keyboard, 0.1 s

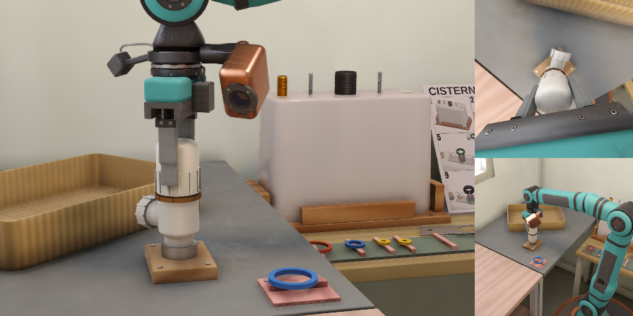R -76 196 911, 0 100 0, 23 0 97, 56. Camera 326, 0 19 98, 100 0 0

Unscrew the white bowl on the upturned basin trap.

> f1 s1 e8 z15
